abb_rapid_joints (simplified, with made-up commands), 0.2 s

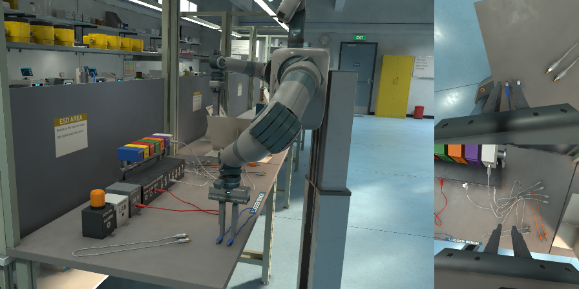R joints 100 98 -92 134 95 -97 54, 334 -496 1148, 0 0 -100, -30 -96 0, 28. L joints 57 68 -108 135 -136 68 -31, 305 333 851, 0 1 -100, 94 -34 0, 27. Torso joints 856. Base. Camera 392 1532 1405, -3 -98 -21, -100 3 4
T_ROB_R: MoveAbsJ [100.4,98.0,-92.2,134.0,94.8,-96.7,53.5], v10, fine, tool0;
T_ROB_R: g_MoveTo 27.7;
T_ROB_L: MoveAbsJ [56.7,68.0,-107.9,135.2,-136.5,68.2,-30.9], v10, fine, tool0;
T_ROB_L: g_MoveTo 26.6;
Set_torso [856.1];
Set_base [0.0,0.0,0.0];

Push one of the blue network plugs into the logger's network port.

T_ROB_L: MoveAbsJ [54.3,66.8,-108.5,131.9,-139.0,65.1,-32.4], v150, fine, tool0;
Set_base [0.1,-0.1,0.0];
